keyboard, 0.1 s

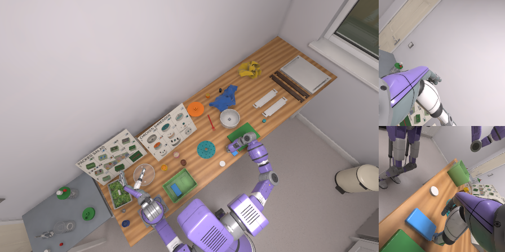R 197 1406 405, -16 94 31, -80 6 -60, 32, tips 15 14 124, 15 79 125, 6 43 74, -10 40 66. L -377 936 155, -9 12 99, 100 3 9, 96, tips 15 12 123, 21 -106 124, 4 -106 125, -13 -107 122. Base. Camera 1471, -8 92 39, 100 9 0

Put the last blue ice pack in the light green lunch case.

R> d1 x1
